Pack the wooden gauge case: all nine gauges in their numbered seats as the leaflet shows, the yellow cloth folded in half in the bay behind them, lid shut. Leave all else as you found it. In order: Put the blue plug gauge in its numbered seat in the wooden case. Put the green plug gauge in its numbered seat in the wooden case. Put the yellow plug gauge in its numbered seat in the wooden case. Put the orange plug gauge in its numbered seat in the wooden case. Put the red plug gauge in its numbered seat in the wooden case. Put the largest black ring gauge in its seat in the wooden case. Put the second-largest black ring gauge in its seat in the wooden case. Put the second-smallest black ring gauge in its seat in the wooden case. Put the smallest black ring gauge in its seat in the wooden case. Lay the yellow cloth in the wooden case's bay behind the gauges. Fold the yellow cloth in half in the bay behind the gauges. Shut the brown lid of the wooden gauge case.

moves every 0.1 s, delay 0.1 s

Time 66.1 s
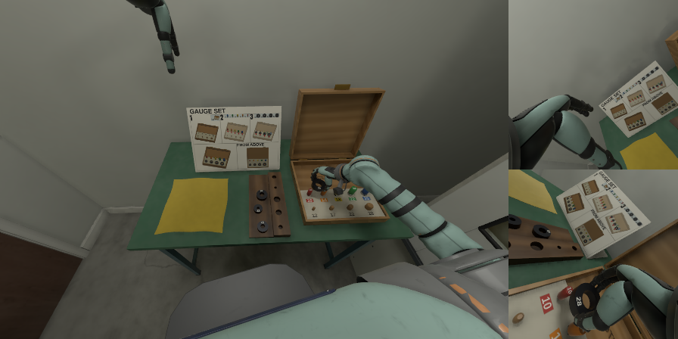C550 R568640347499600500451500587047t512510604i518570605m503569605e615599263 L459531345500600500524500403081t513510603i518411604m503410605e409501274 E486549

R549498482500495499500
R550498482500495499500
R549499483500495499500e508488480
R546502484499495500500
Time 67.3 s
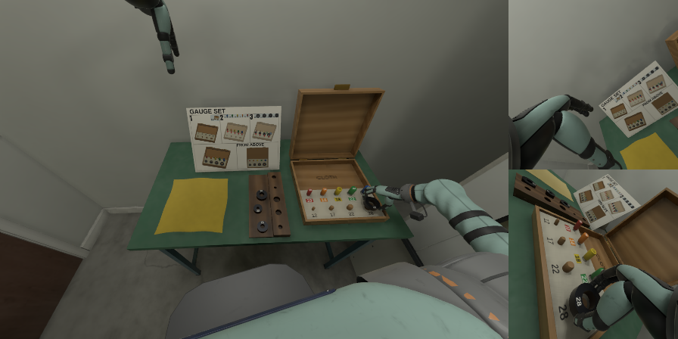C550 R616648331499600500440500580047t512510604i518570605m503569605e623590244 L459531345500600500524500403081t513510603i518411604m503410605e408501274 E486549

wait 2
R499498498
hold
Rt503519497i498488498
hold
R498497499
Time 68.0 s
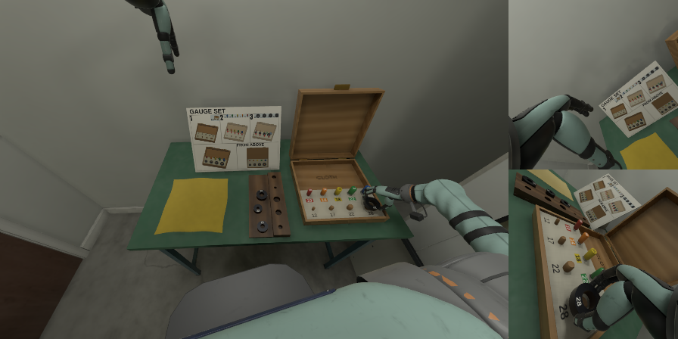C550 R616649331500600500440500580047t512510604i518570605m503569605e623590244 L459531345500600500524500403081t513510603i518411604m503410605e408501274 E486549

hold
hold
R500499499t500519497i500488499
R501501499
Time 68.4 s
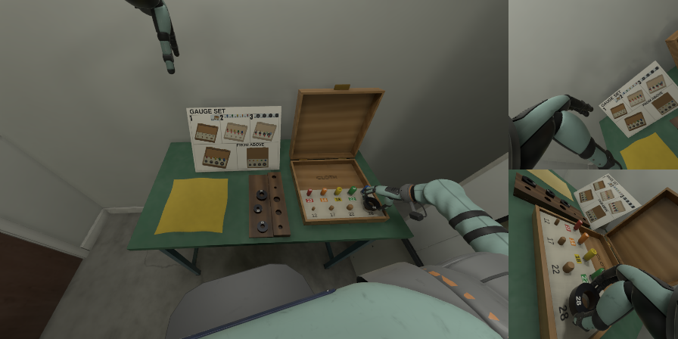C550 R615648331500600500440500580047t514510604i517570605m503569605e623590244 L459531345500600500524500403081t513510603i518411604m503410605e408501274 E486549

R501502499
R500503499
R499505499
R499507499
